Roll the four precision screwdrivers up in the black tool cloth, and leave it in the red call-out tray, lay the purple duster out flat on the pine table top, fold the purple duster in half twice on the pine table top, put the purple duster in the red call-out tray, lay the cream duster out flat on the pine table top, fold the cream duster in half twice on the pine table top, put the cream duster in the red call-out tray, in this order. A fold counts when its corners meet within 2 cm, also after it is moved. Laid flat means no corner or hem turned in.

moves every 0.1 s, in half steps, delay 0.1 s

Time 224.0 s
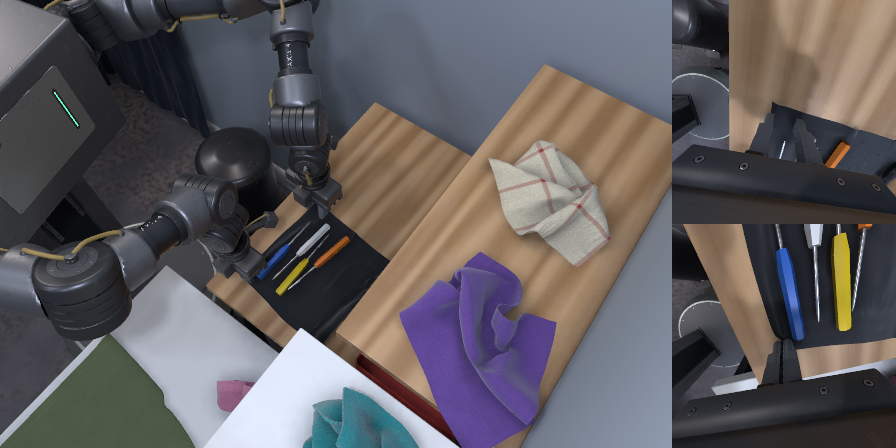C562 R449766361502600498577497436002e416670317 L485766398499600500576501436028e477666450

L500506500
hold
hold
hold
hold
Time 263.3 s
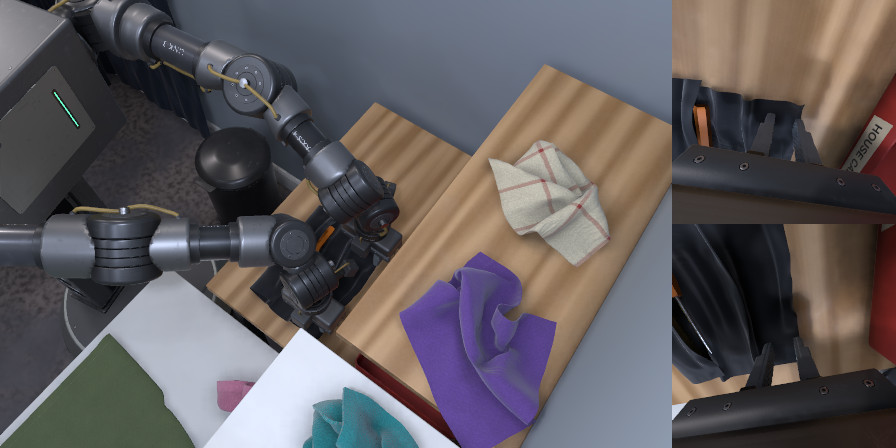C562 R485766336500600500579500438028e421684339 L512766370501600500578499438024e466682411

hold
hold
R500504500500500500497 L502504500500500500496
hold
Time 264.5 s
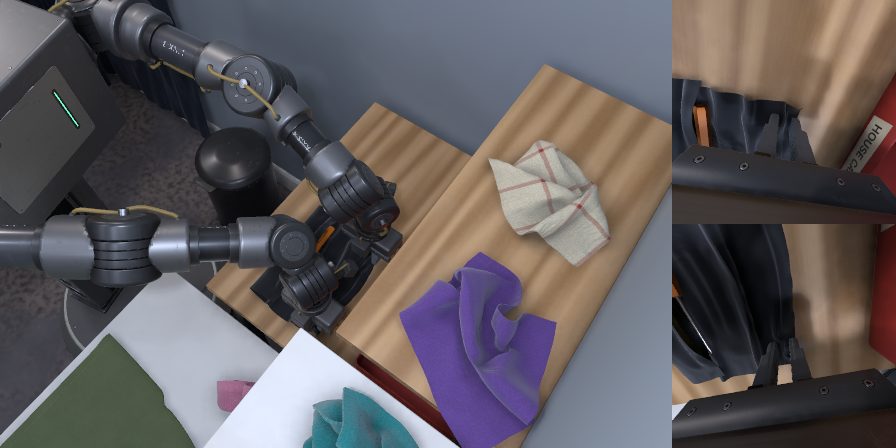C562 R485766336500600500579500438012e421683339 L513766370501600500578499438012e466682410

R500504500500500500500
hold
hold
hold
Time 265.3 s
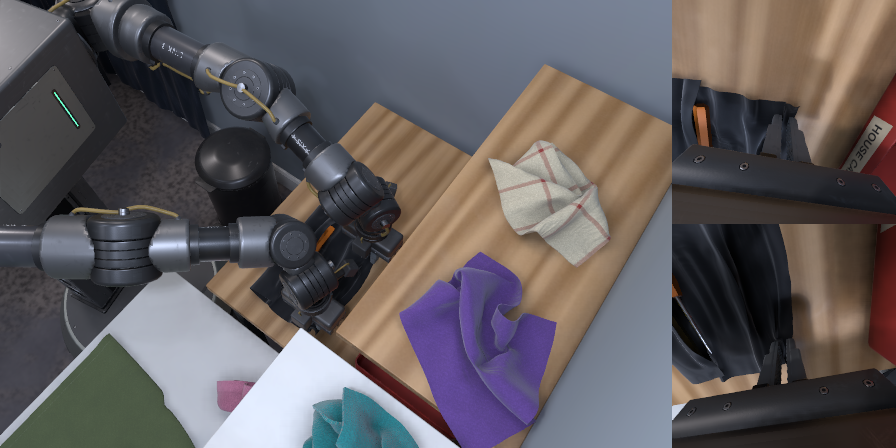C562 R485766336500600500579500438009e421683339 L513766370500600500578500438009e465682409

hold
hold
R500504500500500500497 L500504502500500500497
hold
R500504500500500502504
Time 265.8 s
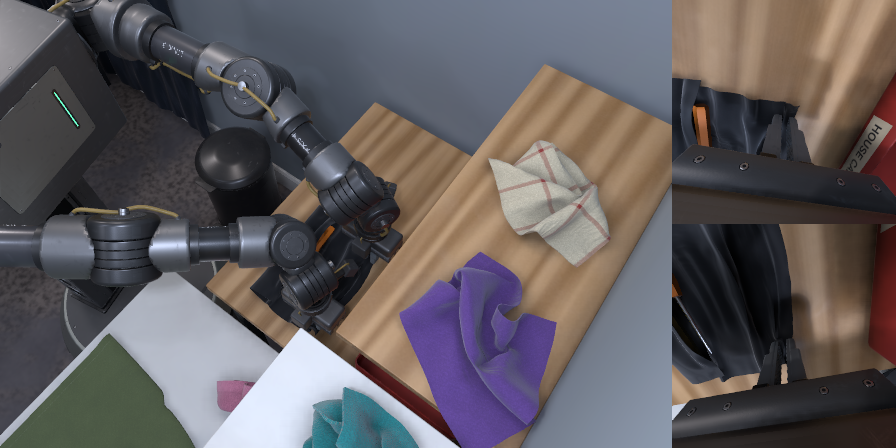C562 R485766336500600500579500439002e421683339 L513766370501600500578499438006e466682410

L502504500500500500506
hold
hold
R500504498500500500497 L500504500500500502497
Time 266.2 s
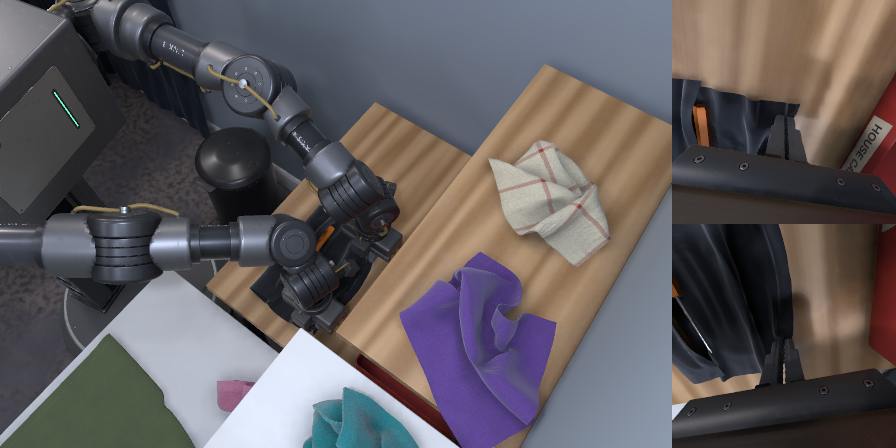C562 R485766336500600500579500439005e421684340 L513766370501600500578499438006e466682410

hold
hold
hold
hold
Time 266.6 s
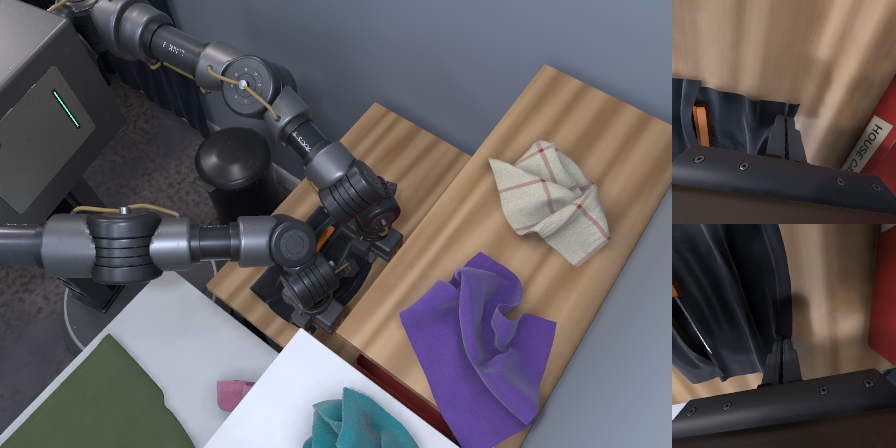C562 R485766336500600500579500439002e421684340 L513766370500600499578500438002e466682410

hold
R498504500500502500504
hold
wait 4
R498498500 L499498504500498498500
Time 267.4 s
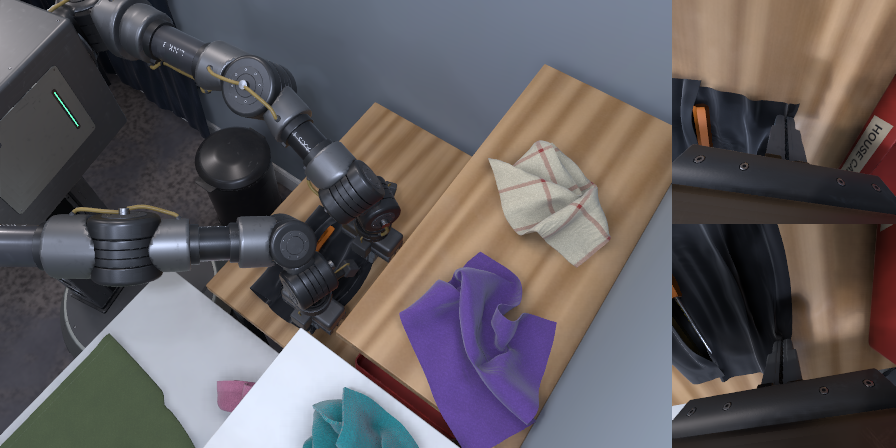C562 R485766336500600500578500438002e421684339 L513766370500600499578500438002e466682410

R498490501499498498500 L497492505
R498484501497498497500 L496484507499500498500
R495476503497500497500 L495476505497500495500
R492472506497500495500 L492470506497500495500
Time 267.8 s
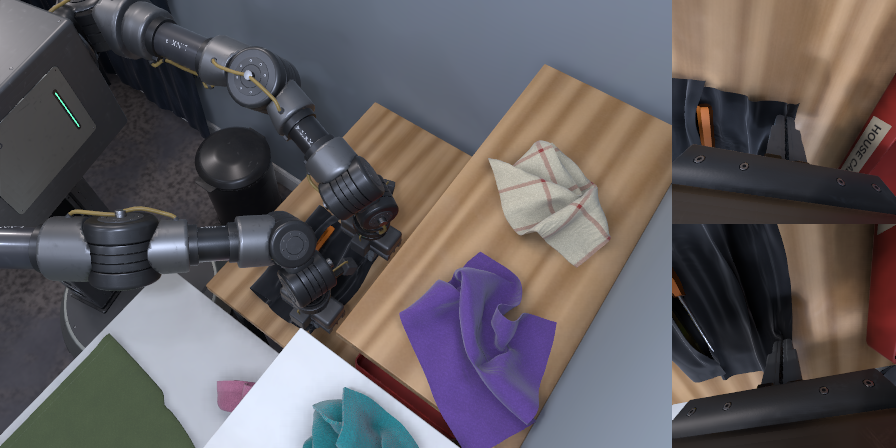C562 R484764336501600499579498439002e420679336 L512764371502600499579498438002e469678416

R492464506495500495500 L490466508495500495500
R487458509495500495500 L487458509495500495500
R483452512495500495500 L484452515495500495500
R472444522492500490500 L474444522492500490500
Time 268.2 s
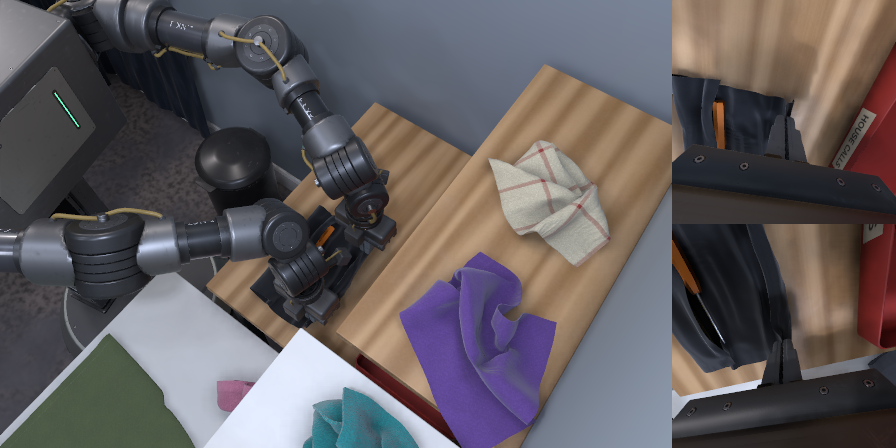C562 R482757338505600495579493439002e419670329 L510757373506600496579493439002e473671426

R462440529491500487500 L462438528489500487500e518442591
R451440539489500485500 L451440537487500484500e514442600
R443448545489500485500 L441450545489500487500e508454597
R438466548489500487500e481446493 L436466548488500489500
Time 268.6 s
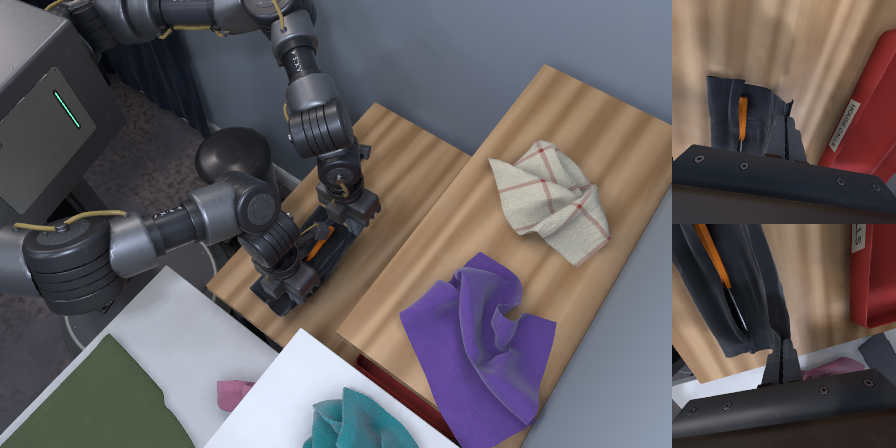C562 R474745344515598489577481439002e414657321 L502745379516598489577481440002e476660446

R436484548490500489500e485452509 L436482550490502489500
R438502548490498489500 L438500548492502490500
R441514547490500489500 L441514547492500490500
R447524540492500492500 L447526540494500492500
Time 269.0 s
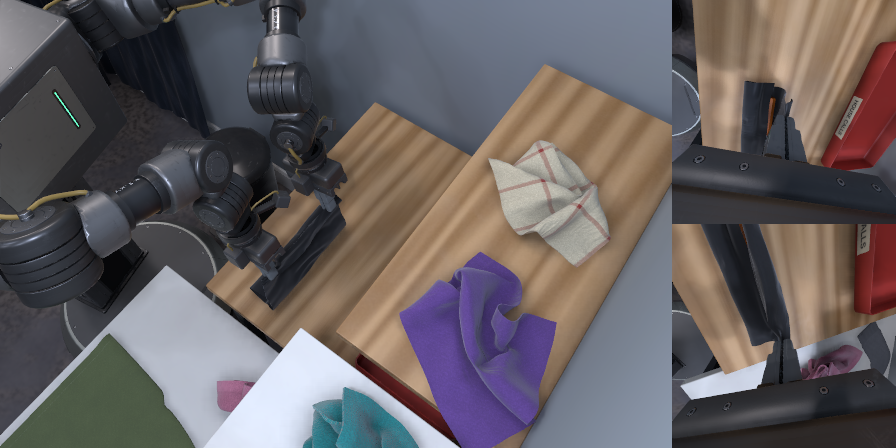C562 R462742354524595482575470442002e412650323 L489742389524595482575470441002e476659460

R452530535493500494500 L454532536494500492500
R472522522497500497500 L472524522
L487510509
hold
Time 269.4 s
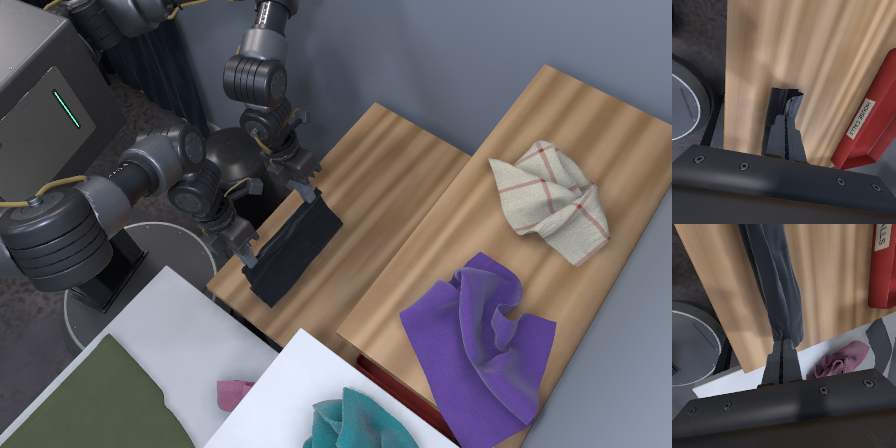C562 R454746360528593478574465443002e414652327 L482747395528593478574464443002e477662465

hold
hold
hold
R490500508 L492500506
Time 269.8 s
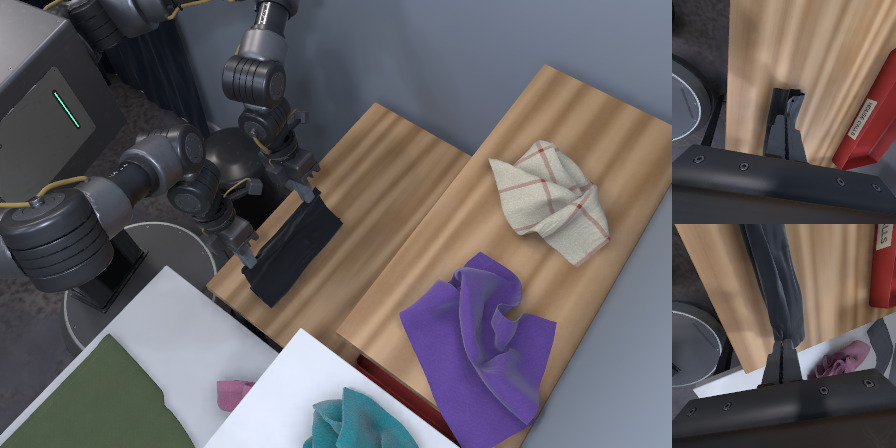C562 R454747360527594478574465443002e414652327 L481747395528594479574465443002e477662465

R480500514 L484500513
R477500519e499490512 L480500515501502502500
R477502519502500500500e499488514 L480502515
R479508517503500503500e500496508 L480508515503500505500
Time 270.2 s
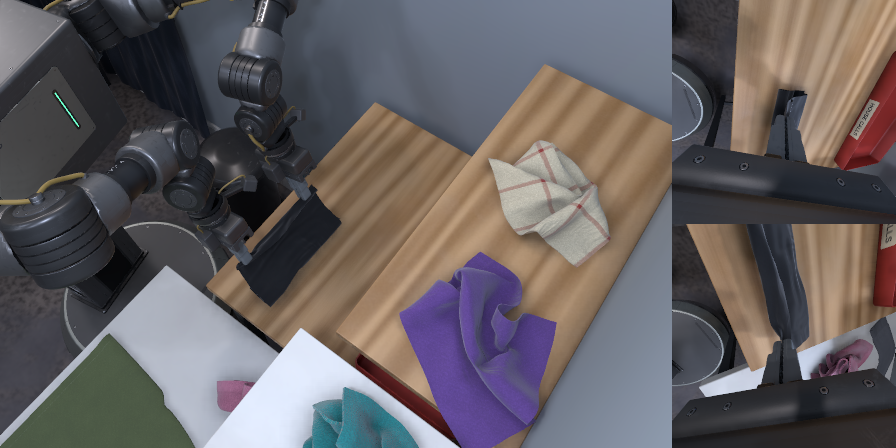C562 R451747363528594478574465443002e414651329 L478747397527594479574466442002e477662466

R480514514506500508500e502506500 L482514516505500505500
R480520514506500508500 L482518514506500508500
R483522512506500508500 L483522512508500508500
R484524513508500510500 L484524513508500510500
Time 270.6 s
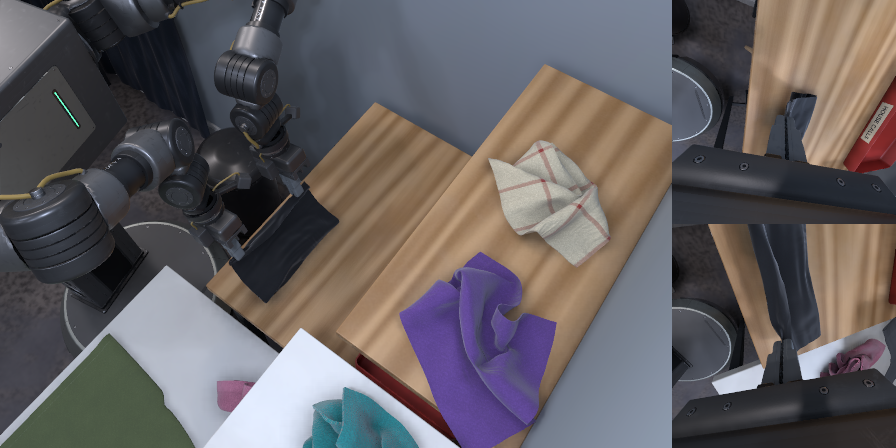C562 R446750366524595482575470441002e414653329 L475750400523596482575471441002e477663466

R487526511509500513500 L487526511509500513500
R489528510511500513500 L489528510511500513500
R490528508511500513500 L488528507511500513500
R493528504511500513500 L490526506509500513500e501506486
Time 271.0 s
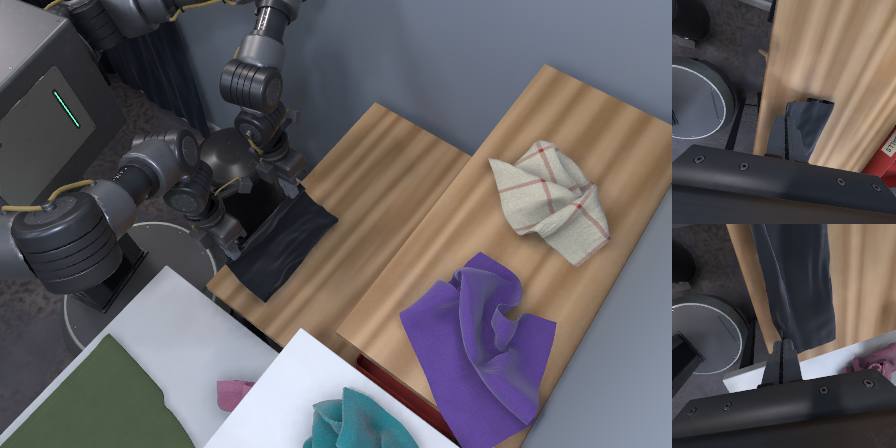C562 R444755368516598487577479440002e415656327 L472754402516598488577480439002e478665465

R493526502509500513500 L495526505509500513500e502510484
R497524503510500511500 L497524503509500513500
R498522501510500511500 L498522501510500511500
R498520500508500508500 L498520500508500508500
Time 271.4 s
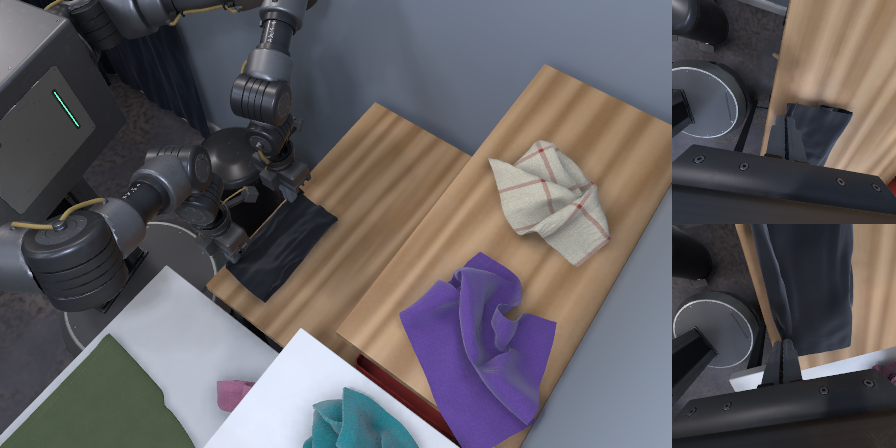C562 R443761369507600495579492439002e416663323 L471760403506600495578492438002e478669461

R498516500506500508500 L498516500505500505500
R500516500505500505500 L500514500505500505500
R502514500503500505500 L500514500505500505500
L500510500
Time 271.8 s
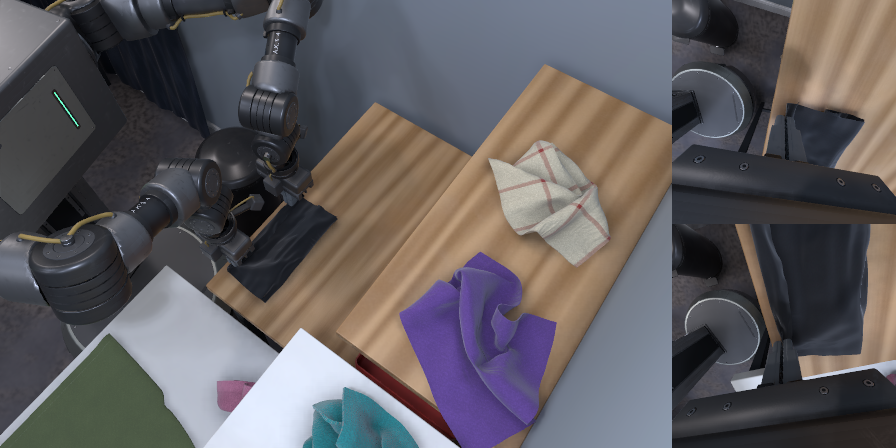C562 R443764369502600499579498439002e416666321 L471764403501600500579499438002e479671458

R500502500501500502500
hold
hold
hold
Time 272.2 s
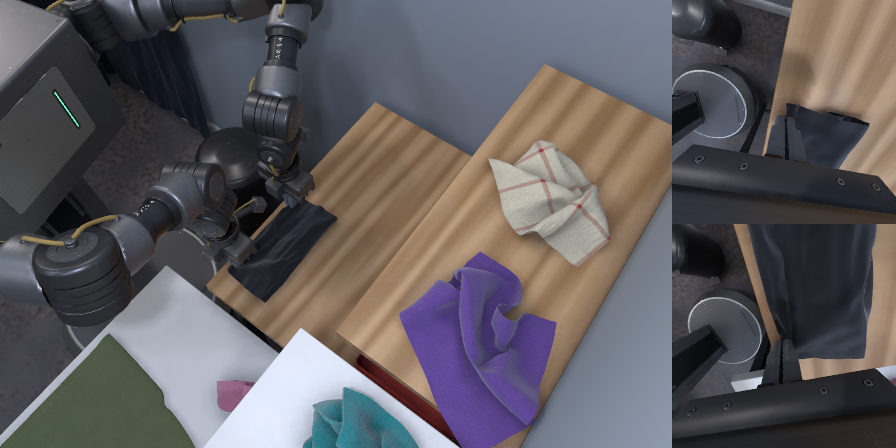C562 R443765369500600500579500439002e416667321 L471765403501600500579500438002e479671458

hold
hold
hold
hold
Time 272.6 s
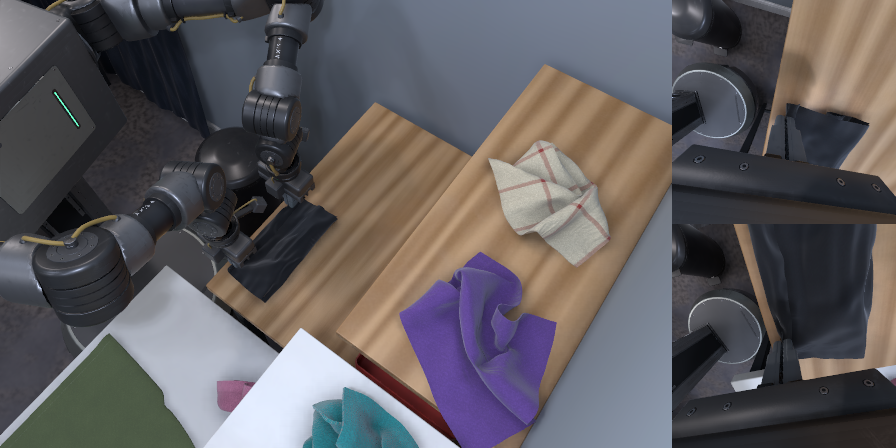C562 R443765369500600500579500439002e416667321 L471765403501600500579500438002e479671458

hold
hold
L500500500500500502500
hold
R500500500500500500513 L500500500500500500513
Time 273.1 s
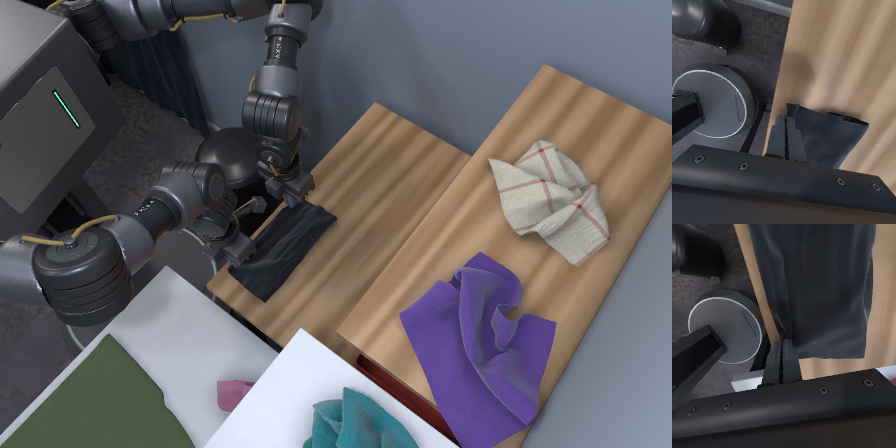C562 R443765369500600500579500439002e416667321 L471765403500600500579500438002e479671458

hold
hold
L500498500
R500500500500500500515 L500498500500500500515
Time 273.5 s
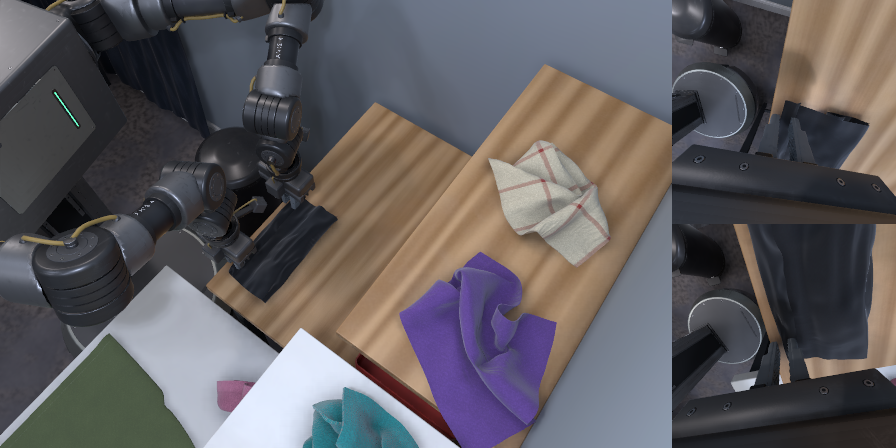C562 R443765369500600500579500439015e416667321 L471765403500600500579500438015e479671458

R500498498
R500498498500500500515 L500500498500500500515
hold
hold
